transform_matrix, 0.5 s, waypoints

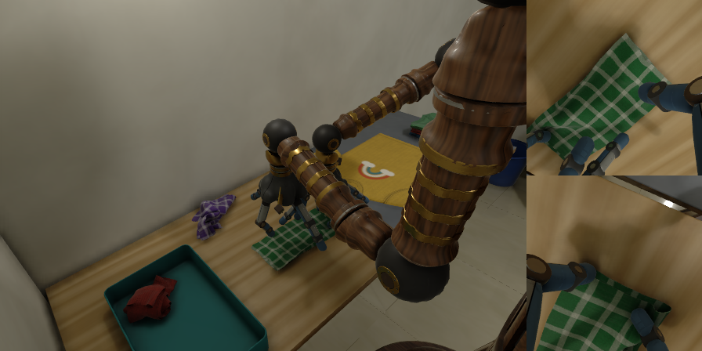R 532 -25 20, 0 0 -100, -92 40 0, 64, tips 0 -41 178, 146 0 158, 0 42 179, -145 0 158. L 521 157 105, 0 0 -100, 1 100 0, 79, tips 0 50 179, 146 0 158, 0 -49 179, -144 0 160. Base. Camera -43 625 778, 67 -48 -57, -63 -78 -8
right matrix: -0.402 -0.916 -0.004 0.532 -0.916 0.402 -0.004 -0.025 0.006 0.002 -1.000 0.020; gripper: 0.064; thumb: 0.000 -0.041 0.178; index: 0.146 0.000 0.158; middle: 0.000 0.042 0.179; ring: -0.145 0.000 0.158
left matrix: -1.000 0.009 -0.001 0.521 0.009 1.000 0.000 0.157 0.001 0.000 -1.000 0.105; gripper: 0.079; thumb: 0.000 0.050 0.179; index: 0.146 0.000 0.158; middle: 0.000 -0.049 0.179; ring: -0.144 0.000 0.160
base: 0.000 0.000 0.000

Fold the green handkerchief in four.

right matrix: -0.402 -0.916 -0.002 0.541 -0.916 0.402 -0.005 -0.041 0.006 0.000 -1.000 0.072; gripper: 0.090; thumb: 0.000 -0.055 0.179; index: 0.146 0.000 0.157; middle: 0.000 0.056 0.179; ring: -0.146 0.000 0.157
left matrix: -1.000 0.009 -0.001 0.523 0.009 1.000 0.000 0.152 0.001 0.000 -1.000 0.105; gripper: 0.095; thumb: 0.000 0.057 0.179; middle: 0.000 -0.058 0.179; ring: -0.147 0.000 0.156
